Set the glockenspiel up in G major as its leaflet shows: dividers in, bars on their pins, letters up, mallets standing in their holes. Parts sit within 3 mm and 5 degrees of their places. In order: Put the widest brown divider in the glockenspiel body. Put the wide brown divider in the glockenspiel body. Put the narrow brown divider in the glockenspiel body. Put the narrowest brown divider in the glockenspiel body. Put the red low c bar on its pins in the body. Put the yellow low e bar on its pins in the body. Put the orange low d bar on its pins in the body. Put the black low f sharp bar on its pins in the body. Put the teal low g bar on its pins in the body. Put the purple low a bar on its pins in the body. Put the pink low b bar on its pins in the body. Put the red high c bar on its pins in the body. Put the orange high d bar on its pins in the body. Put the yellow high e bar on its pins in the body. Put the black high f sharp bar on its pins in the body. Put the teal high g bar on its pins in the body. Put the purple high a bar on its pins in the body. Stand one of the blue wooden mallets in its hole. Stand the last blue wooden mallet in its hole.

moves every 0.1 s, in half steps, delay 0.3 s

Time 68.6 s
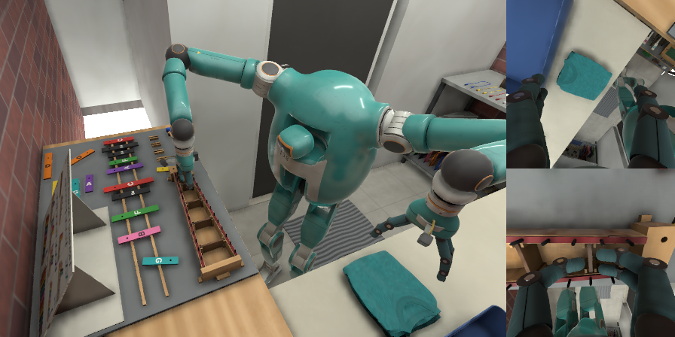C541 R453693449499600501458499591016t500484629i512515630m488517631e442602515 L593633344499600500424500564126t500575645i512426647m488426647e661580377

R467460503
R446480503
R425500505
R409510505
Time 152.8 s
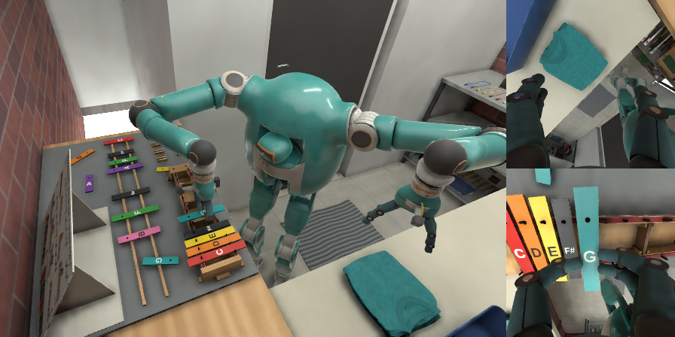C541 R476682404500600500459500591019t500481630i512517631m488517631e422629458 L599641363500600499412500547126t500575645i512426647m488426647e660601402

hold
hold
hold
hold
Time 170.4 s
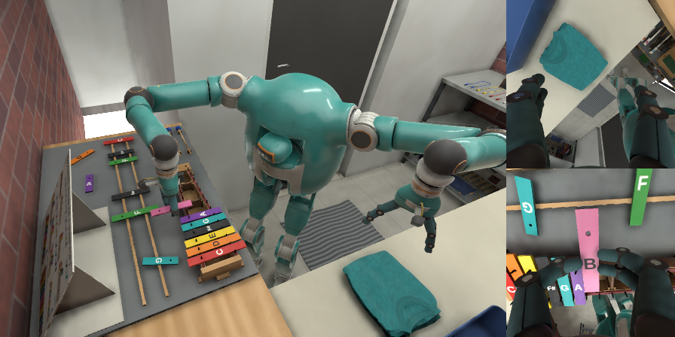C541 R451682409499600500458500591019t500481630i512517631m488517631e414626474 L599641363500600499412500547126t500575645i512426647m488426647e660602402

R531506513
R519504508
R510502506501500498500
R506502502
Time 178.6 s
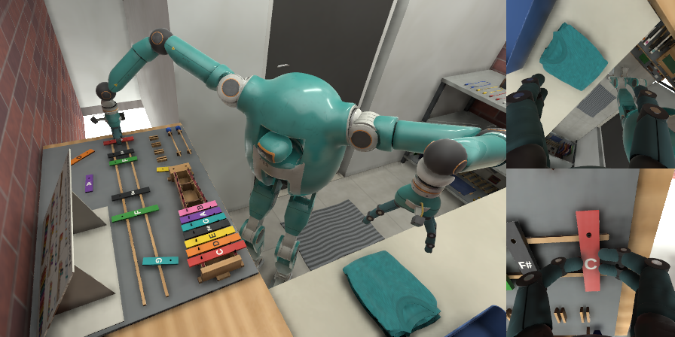C541 R366702521500600500458500591020t500481630i512518631m488518631e423597537 L599641363500600499412500547126t500575645i512426647m488426647e660601402

R500494500
R500486500
R500476500t500504498i500496499m500497499
R500458500t500505498
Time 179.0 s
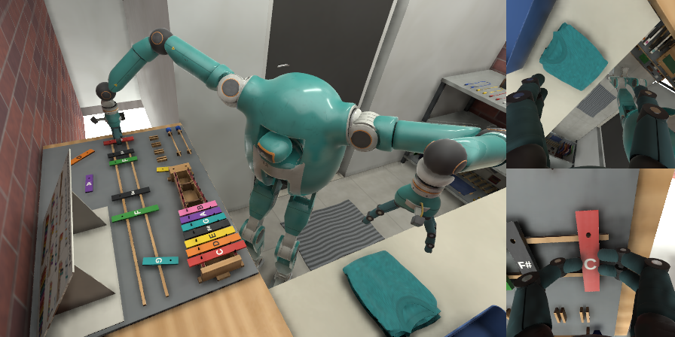C541 R366702521500600500458500591019t500481629i512517630m488517630e423597537 L599641363500600499412500547126t500575645i512426647m488426647e660601402

R501440498i500495498m500496498
R509428489t500506498e527474523
R521432476t500507497i500494498m500495498
R538452456i500494497m500494497
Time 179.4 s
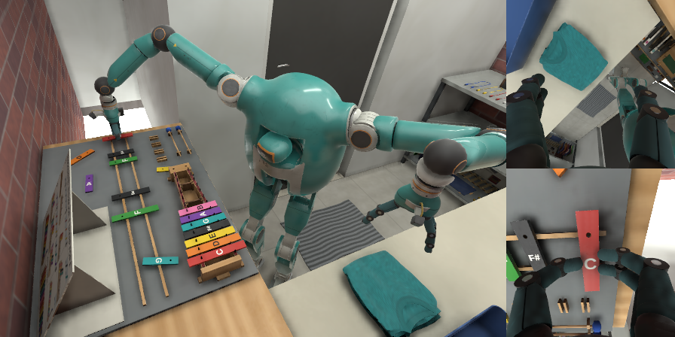C541 R366695521500600500458500591019t500481629i512517631m488517631e425594538 L599641363500600499412500547126t500575645i512426647m488426647e660601402

R552472439503500500500
R561488426t500508496i500492497m500493497
R564498418
R567500418t500509495
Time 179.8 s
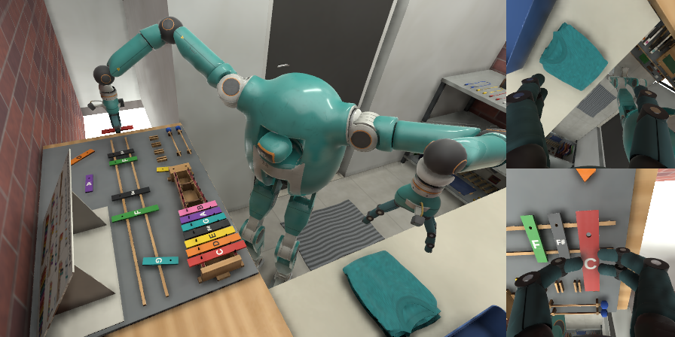C541 R372682513500600500458500591019t500481630i512517631m488517631e431588542 L599641363500600499412500547126t500575645i512426647m488426647e660602402

R570500421e496502499
R572500422
R572498422
R575500425
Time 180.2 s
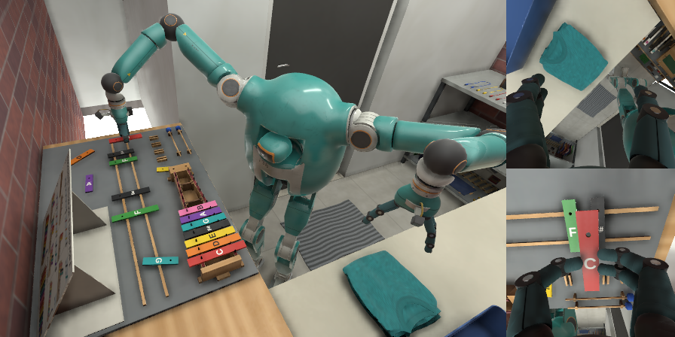C541 R387682496500600501458499591019t500481630i512517631m488517631e432585542 L599641363500600499412500547126t500575645i512426647m488426647e660602402

R576500426
R578500427
R578500430
R578500430
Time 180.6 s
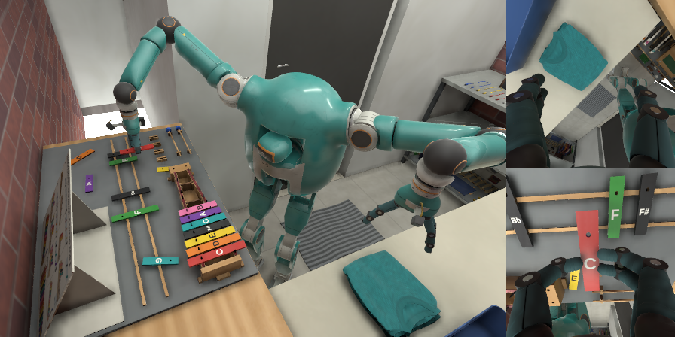C541 R403681479500600501458499591019t500481630i512517631m488517631e430587540 L599641363500600499412500547126t500575645i512426647m488426647e660601402

R580500431
R580500431
R578500430
R578500430497500500500e461566422
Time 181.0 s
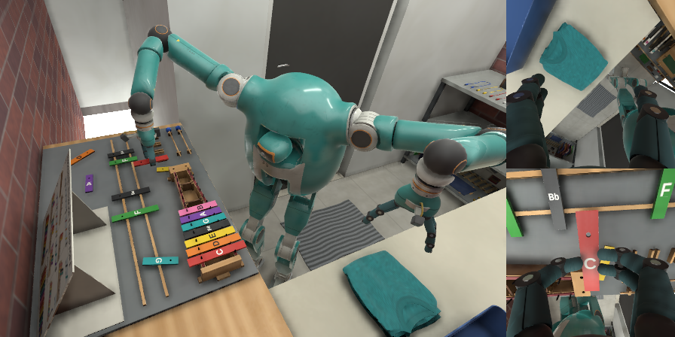C541 R420681463500600500458500591019t500481630i512517631m488517631e423593533 L599641363500600499412500547126t500575645i512426647m488426647e660601402

R580500431e469560410
R581498430
R579498428
R577502431
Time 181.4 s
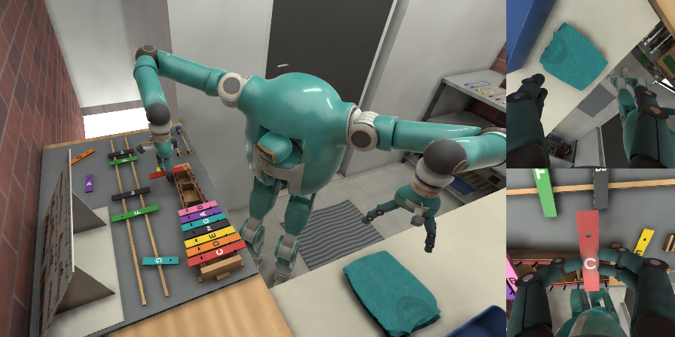C541 R438682447500600500458500591019t500481630i512517631m488517631e413607519 L599641363500600499412500547126t500575645i512426647m488426647e660601402

R574500435
R562502445
R549506458
R529512475
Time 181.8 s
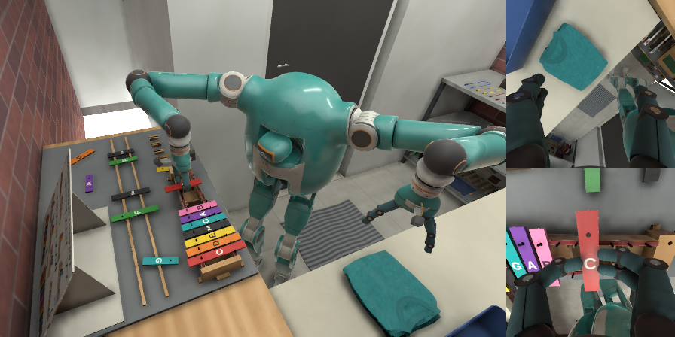C541 R455681432500600500458500591019t500481630i512517631m488517631e410620495 L599641363500600499412500547126t500575645i512426647m488426647e660600402

R513516488498500499500
R504512495
R501508498
hold
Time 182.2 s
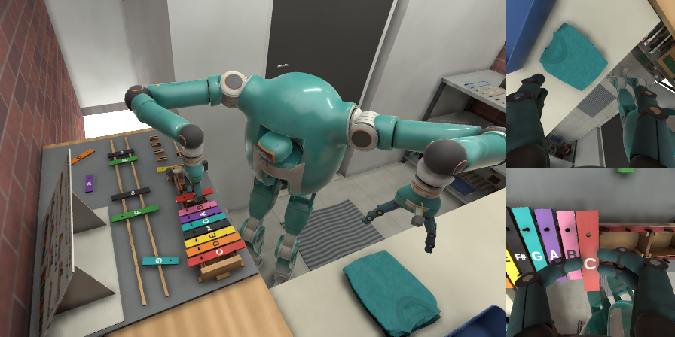C541 R464683424500600500458500591019t500481630i512517631m488517631e413627479 L599641363500600499412500547126t500575645i512426647m488426647e660600402

hold
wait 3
R499506502
R497512503500502500500
R497518503
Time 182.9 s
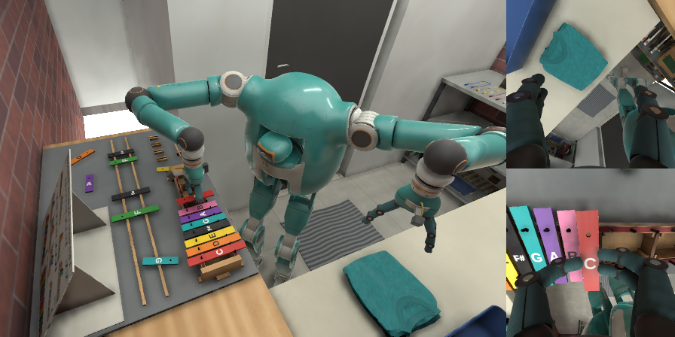C541 R465685424500600500458500591019t500481630i512517631m488517631e413628478 L599641363500600499412500547126t500575645i512426647m488426647e660600402

R497518500
R500518500
R501516498t500508496i500494497m500495498
R500510500t500503498i500498499m500498499
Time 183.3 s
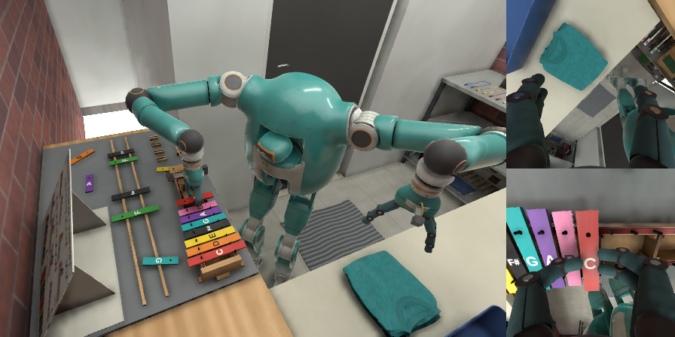C541 R464688424500600500459500591019t500481630i512517631m488517631e413629479 L599641363500600499412500547126t500575645i512426647m488426647e660600402

R500502500t500499500i500501500m500501500
Rt500497500i500502500m500502500
Rt500496500i500504500m500504500
Rt500496500i500504500m500504500
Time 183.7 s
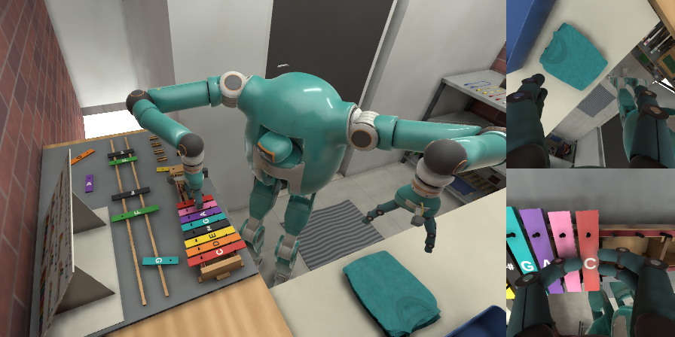C541 R464691424500600500459500591019t500481630i512517631m488517631e413631479 L599641363500600499412500547126t500575645i512426647m488426647e660600402

Rt500497500
hold
R500498500t500500499
R500490500t500501500e498488499
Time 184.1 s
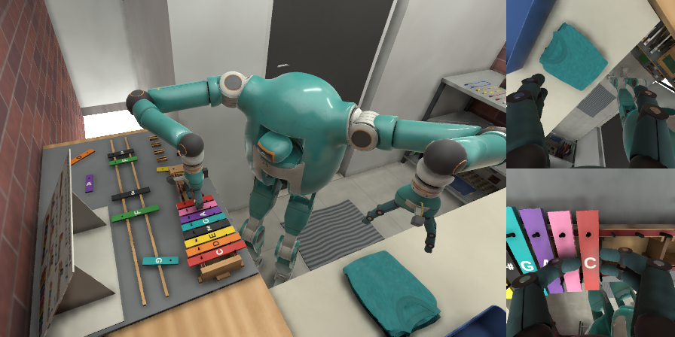C541 R464691424500600500459500591026t500477630i512520631m488520631e413631479 L599641363500600499412500547126t500575645i512426647m488426647e660600402

R499480502t500501500
R499464502500510500500i500500499
R495454503501520498500
R478466510501524498500
R459486520500528500500
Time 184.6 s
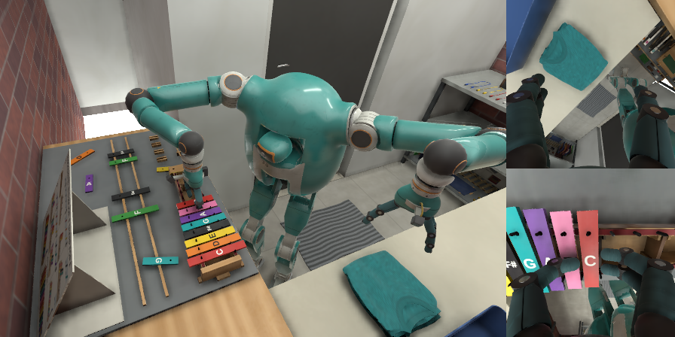C541 R464688424500600500459500591027t500477630i512521631m488521631e413629479 L599641363500600499412500547126t500575645i512426647m488426647e660601402

R440500533498536499500
R421506543498544499500
R412508548498548499500
R407508550500552497500
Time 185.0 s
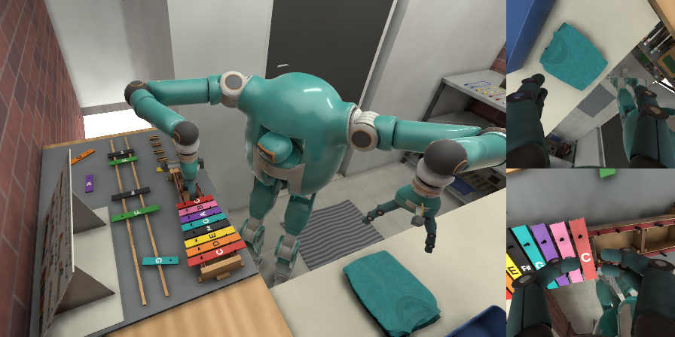C541 R460681426500600500476500597027t500477630i512521630m488521631e411624484 L599641363500600499412500547126t500575645i512426647m488426647e660601402

R405508550498552499500
R405508550500552500500
R405506550500552500500
R405506550498552499500
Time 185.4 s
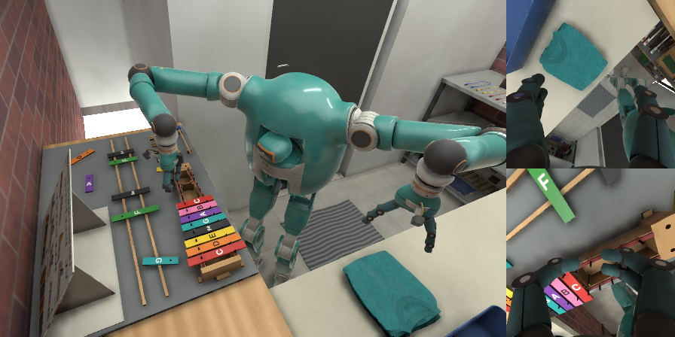C541 R441683436502600498512501599027t500477630i512521630m488521631e410617506 L599641363500600499412500547126t500575645i512426647m488426647e660601402

R406508551498552499500
R406508551498552499500
R405508550499552502500
R403508549499552502500
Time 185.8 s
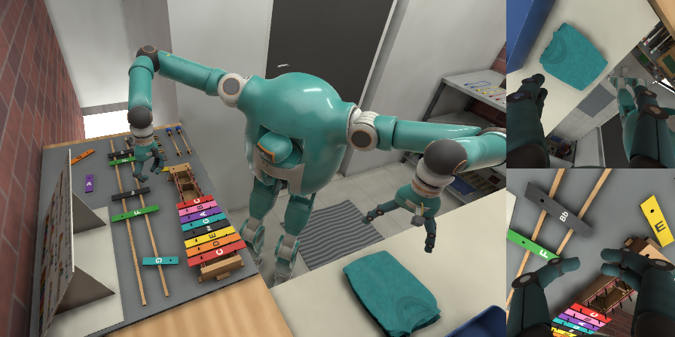C541 R420684448501600497550502587027t500477630i512521630m488521631e414607522 L599641363500600499412500547126t500575645i512426647m488426647e660601402

R406508549497552500500
R406508549497552500500
R405508550500552500500
R405508550500552500500
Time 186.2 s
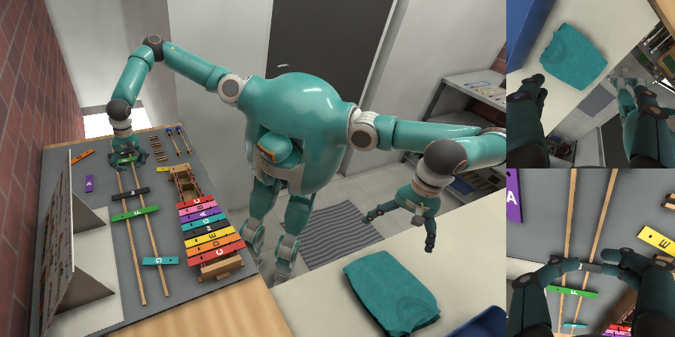C541 R398686459500600496580503560027t500477630i512521630m488521631e418600528 L599641363500600499412500547126t500575645i512426647m488426647e660601402

R405508550499552502500
R406508549499552502500
R405508550499552502500
R405508550500552503500
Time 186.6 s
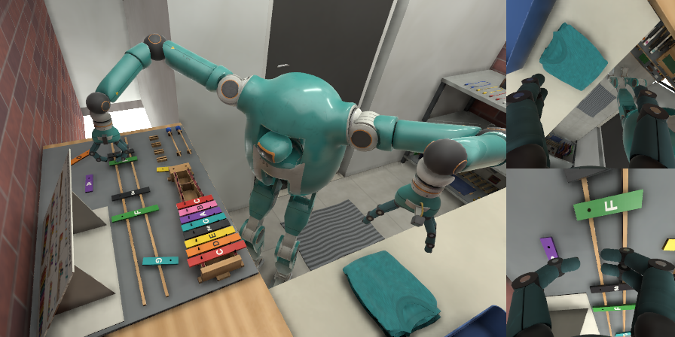C541 R377688470498600495597503524027t500477630i512521630m488521631e418600529 L599641363500600499412500547126t500575645i512426647m488426647e660601402

R406508549500552503500e482536472
R410510547499550502500e482544466
R422514539499544502500
R440524533502536501500
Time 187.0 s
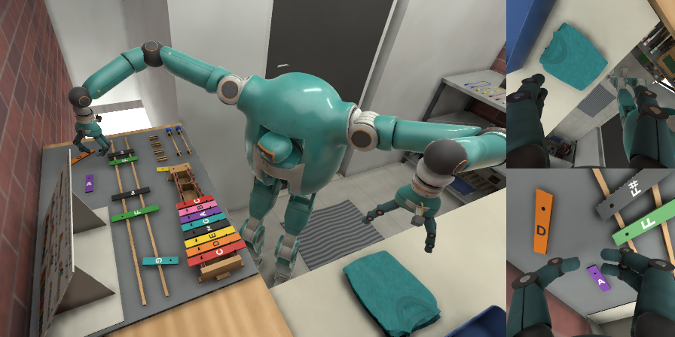C541 R356690482495600496599504485027t500477630i512521630m488521631e416606527 L599641363500600499412500547126t500575645i512426647m488426647e660601402

R463530519500520503500
R484532507
R495524503
R499514502502500501500
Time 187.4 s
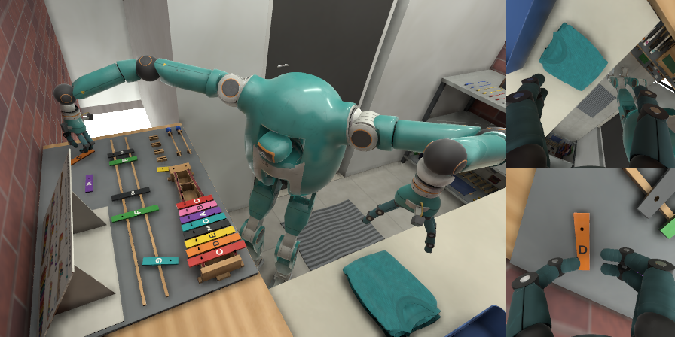C541 R340693491494600497588504453027t500477630i512521630m488521631e412617518 L599641363500600499412500547126t500575645i512426647m488426647e660601402

hold
hold
hold
hold
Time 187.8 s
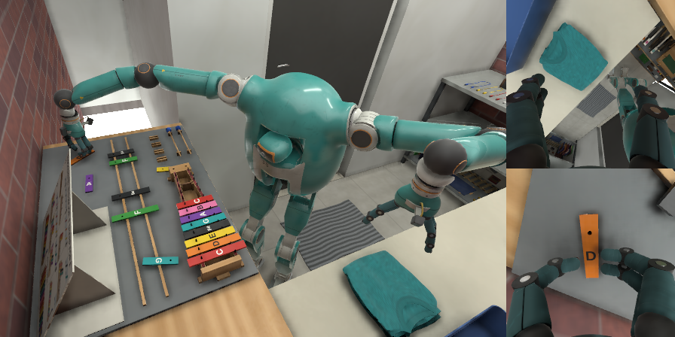C541 R338698492493600497587505451027t500477630i512521630m488521631e411621516 L599641363500600499412500547126t500575645i512426647m488426647e660601402

hold
R498508499
R500516497
R500522497
R498526499
R498522499
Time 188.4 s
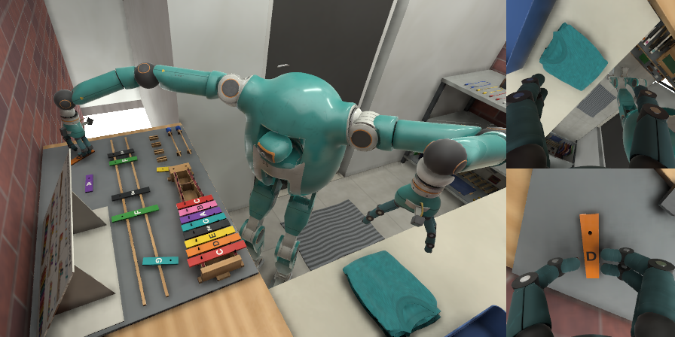C541 R337699492493600498587505451027t500477630i512521630m488521631e411622515 L599641363500600499412500547126t500575645i512426647m488426647e660601402

R500512500t500504500i500496500m500495500
R500504500t500505500i500495500
Rm500495500
Rt500504500i500495500m500495500
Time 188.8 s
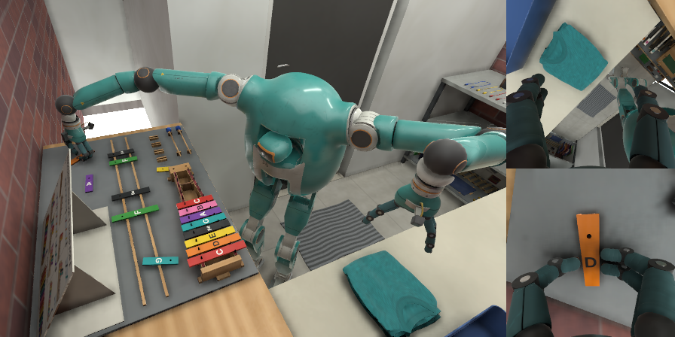C541 R337704491493600498587505451027t500477630i512521630m488521631e411625514 L599641363500600499412500547126t500575645i512426647m488426647e660601402

Rt500500499i500499499m500499499
R500502500t500503497i500497498m500496498
Rt500506495i500495497m500494496
Rt500508495i500494498m500494497
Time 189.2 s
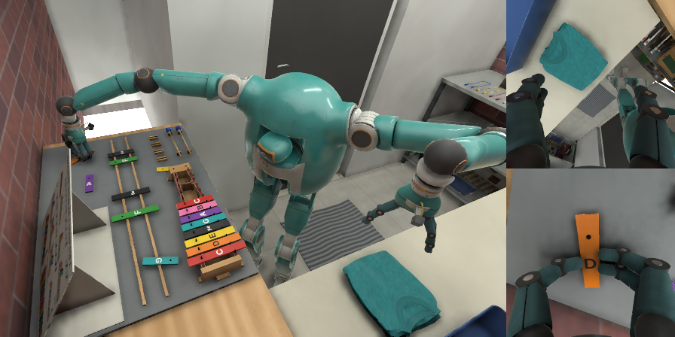C541 R337704491492600498587505451019t500481631i512517631m488517631e411625514 L599641363500600499412500547126t500575645i512426647m488426647e660601402

Rt500509495i500494498m500493497
R500498500
R500494500
R500486500
R500476500500498500500
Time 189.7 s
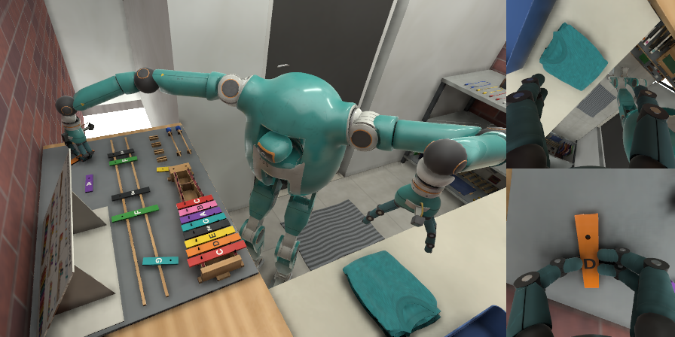C541 R337704491493600498587505451019t500480630i512516630m488516631e411625514 L599641363500600499412500547126t500575645i512426647m488426647e660601402

R500460500500494500500
R500442500500488500500
R503428500501476498500
R508424497501464498500
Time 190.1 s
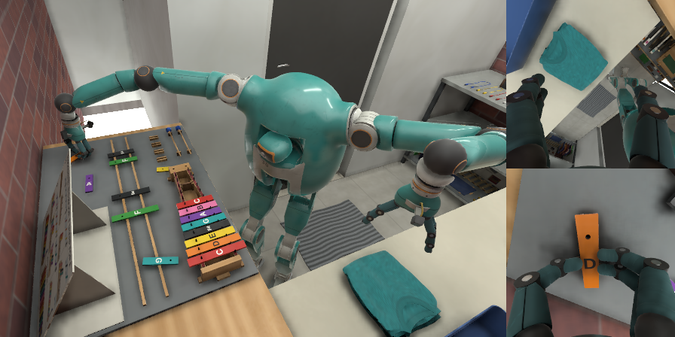C541 R337700491493600498588505452019t500481630i512516630m488516631e411624514 L599641363500600499412500547126t500575645i512426647m488426647e660601402

R526438488500458500500
R544460479500458500500
R566480469501456498500
R583494461501454498500
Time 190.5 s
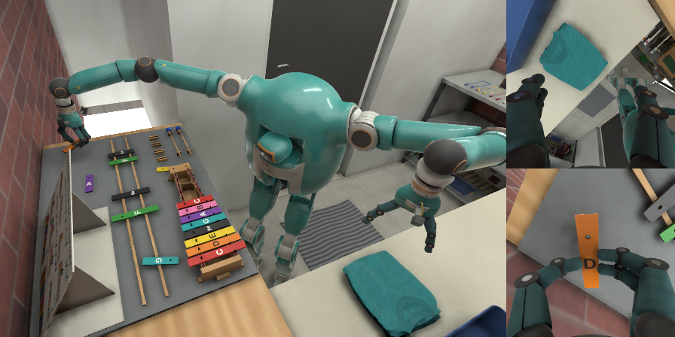C541 R339685490494600497596505471019t500481630i512516630m488516631e412616517 L599641363500600499412500547126t500575645i512426647m488426647e660601402

R592500457501454498500
R593500456501452498500
R591500454501452498500
R593500456501452498500
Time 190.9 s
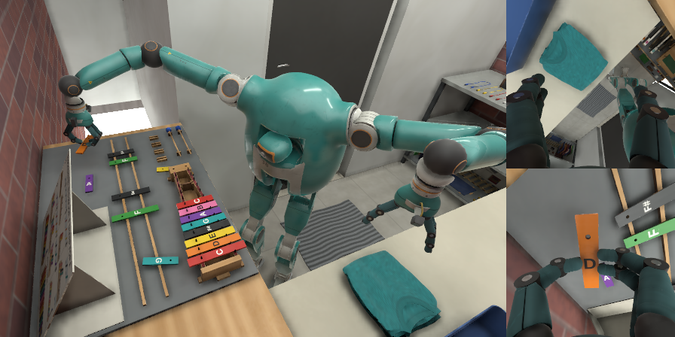C541 R354682483495600496600505505019t500481630i512516630m488516631e416605526 L599641363500600499412500547126t500575645i512426647m488426647e660601402

R593500456501452498500
R592498457501452498500
R593500456501452498500
R592500457501452498500
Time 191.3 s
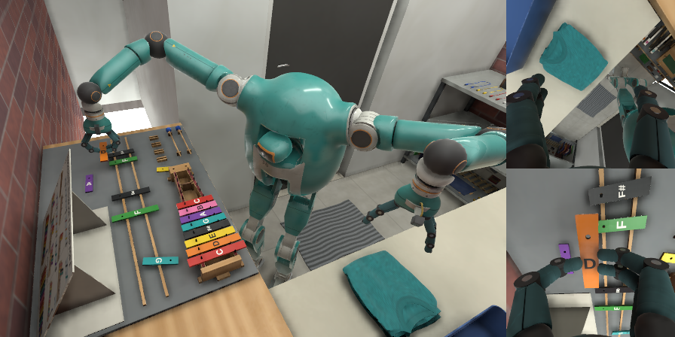C541 R374681473497600496591504540019t500481630i512516630m488516631e420598531 L599641363500600499412500547126t500575645i512426647m488426647e660601402

R591500454501452498500
R591500454501452498500
R593500456501452498500
R593500456501452498500
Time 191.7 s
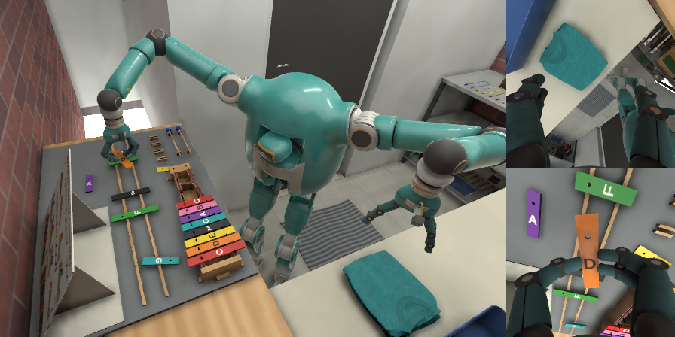C541 R395682463499600496571503571019t500481630i512516630m488516631e421596531 L599641363500600499412500547126t500575645i512426647m488426647e660601402

R590500456502452501500
R590500456502452501500e477536459
R590500456501452498500e476540448
R591500454500452500500e475546437
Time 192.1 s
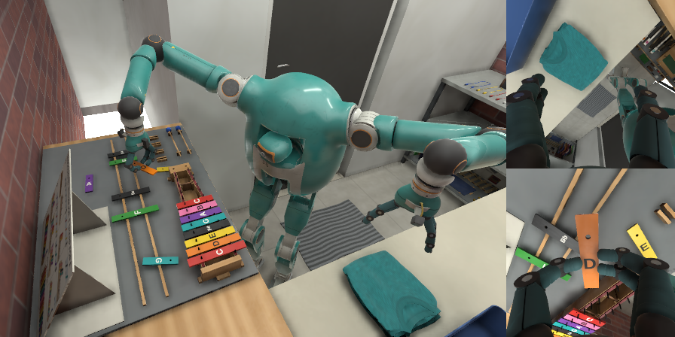C541 R415681453501600498540502592019t500481630i512516630m488516631e418600527 L599641363500600499412500547126t500575645i512426647m488426647e660601402

R591504454502452501500e477552425
R593508456503452500500e480556415
R586508458500454500500e490550413
R581510461500458500500
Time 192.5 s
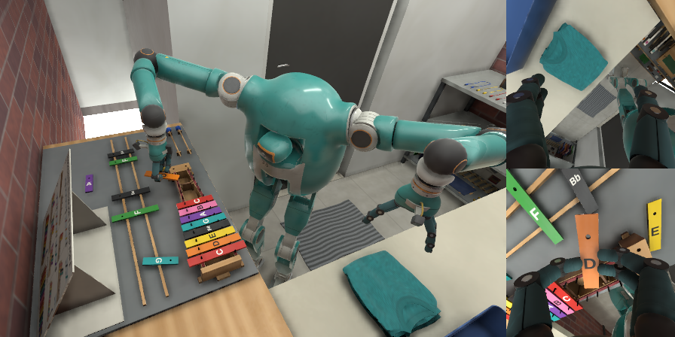C541 R436682443501600499504501600019t500481630i512516630m488516631e412609517 L599641363500600499412500547126t500575645i512426647m488426647e660601402

R567510468500466500500
R550508475500474500500
R534506485500482500500
R521504491500488500500
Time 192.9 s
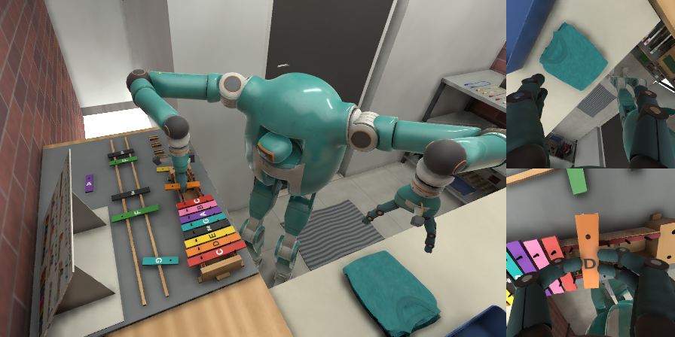C541 R454684434501600500471500596019t500481630i512516630m488516631e410621497 L599641363500600499412500547126t500575645i512426647m488426647e660601402

R511502496
R505502497500498500500
hold
R501500498
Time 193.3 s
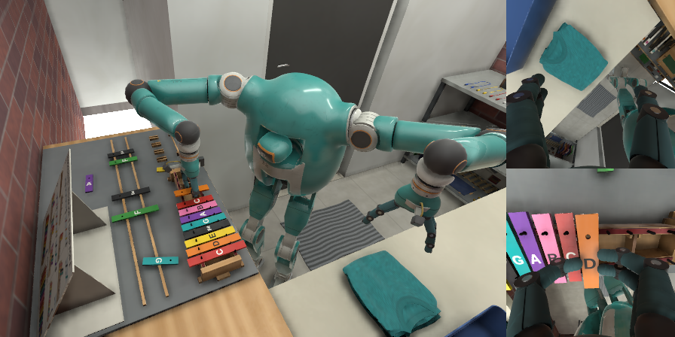C541 R461685431500600500459500591019t500481630i512516630m488516631e411626487 L599641363500600499412500547126t500575645i512426647m488426647e660601402

hold
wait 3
R499502502501498498500
R499506502501498496500
R497508500501500496500
